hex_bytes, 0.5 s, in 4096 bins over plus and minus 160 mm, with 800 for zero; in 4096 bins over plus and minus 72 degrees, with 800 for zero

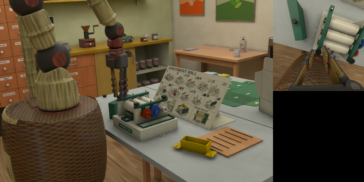R -99 382 1305, 0 100 1, 80 0 -60, 31. Base. Camera 1254, -2 28 96, 100 6 0

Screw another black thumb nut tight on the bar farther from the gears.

7FE7FB7FB8057FD334C72800800800
